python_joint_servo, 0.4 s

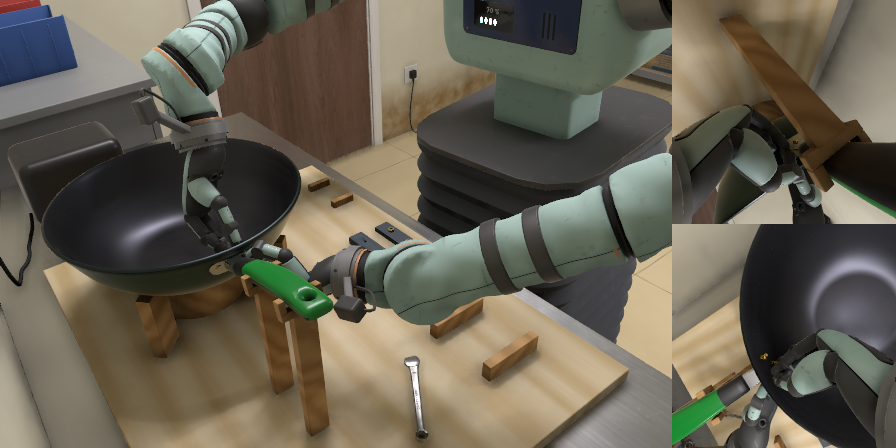R joints 72 36 -56 75 107 -82 154, 580 -17 1017, 2 89 -46, 24 -46 -86, 0, tips 9 38 102, 18 44 104, 3 48 104. L joints 69 42 -90 81 -113 -24 28, 580 -4 1003, 45 -76 48, -15 46 87, 1, tips 15 -27 91, 16 -44 92, 6 -37 62. Torso joints 302. Base. Camera 832 484 1397, -52 -65 -56, -75 66 -7
right.servo_j([1.256, 0.622, -0.982, 1.314, 1.859, -1.436, 2.681])
right.gripper.move(0.000)
right.move_thumb(0.009, 0.038, 0.102)
right.move_index(0.018, 0.044, 0.104)
right.move_middle(0.003, 0.048, 0.104)
left.servo_j([1.211, 0.736, -1.572, 1.422, -1.979, -0.414, 0.481])
left.gripper.move(0.001)
left.move_thumb(0.015, -0.027, 0.091)
left.move_index(0.016, -0.044, 0.092)
left.move_middle(0.006, -0.037, 0.062)
torso.move(0.302)
base.move(0.000, 0.000, 0.000)

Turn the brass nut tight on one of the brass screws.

right.servo_j([1.258, 0.615, -0.983, 1.308, 1.855, -1.434, 2.681])
right.move_thumb(0.011, 0.038, 0.102)
left.servo_j([0.902, 0.553, -1.220, 1.244, -2.007, -0.605, -0.256])
left.gripper.move(0.000)
left.move_thumb(0.015, -0.034, 0.088)
left.move_index(0.017, -0.040, 0.089)
left.move_middle(0.006, -0.037, 0.058)
